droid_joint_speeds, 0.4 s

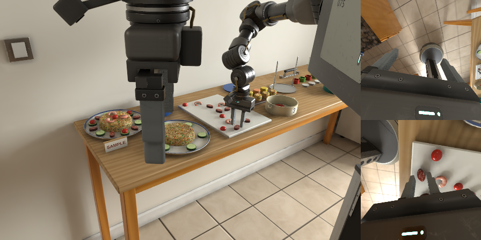R joints 66 67 -112 125 -55 -32 -99, 283 -396 40, 0 0 -100, 86 -52 0, 29. L joints 139 38 -135 99 -75 35 140, 514 369 441, 0 0 -100, 0 -100 0, 110. Torso joints 888. Camera 477 669 604, 4 -89 -46, -100 -5 1

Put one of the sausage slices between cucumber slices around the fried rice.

[-0.06, -0.04, 0.00, -0.08, 0.07, -0.01, -0.06, 0.79, 0.00, 0.00, 0.00, 0.00, 0.00, 0.00, 0.00, 0.00, 0.000]
